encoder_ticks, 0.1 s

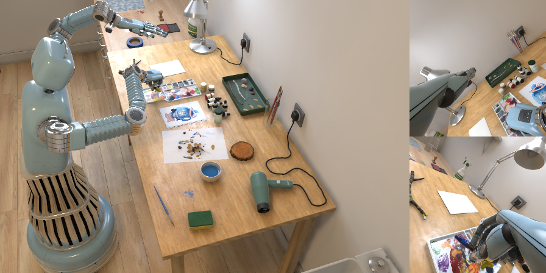R joints 92 5 -61 77 34 -70 55, 579 292 816, -1 -1 -100, 82 57 -1, 9, tips 16 74 126, 25 100 127, 6 99 127, -10 65 57, -22 62 51. L joints 46 98 7 114 86 -81 36, 537 325 1061, 0 0 -100, -100 1 0, 54, tips 57 -140 60, 29 -204 87, 5 -218 92, -20 -206 88, -44 -175 77. Torso joints 228. Camera 284 -1322 2117, 24 66 -72, 95 -31 3
3092,2108,1348,2920,2431,1253,2668,9,16,74,126,25,100,127,6,99,127,-10,65,57,-22,62,51,2569,3169,2133,3341,3029,1127,2461,54,57,-140,60,29,-204,87,5,-218,92,-20,-206,88,-44,-175,77,228

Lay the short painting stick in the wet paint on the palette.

3092,2083,1343,2898,2417,1264,2674,0,16,81,124,24,95,126,7,95,126,-10,65,57,-21,62,50,2567,3168,2135,3340,3029,1127,2460,54,57,-140,61,29,-204,86,5,-217,92,-20,-206,88,-44,-175,77,228
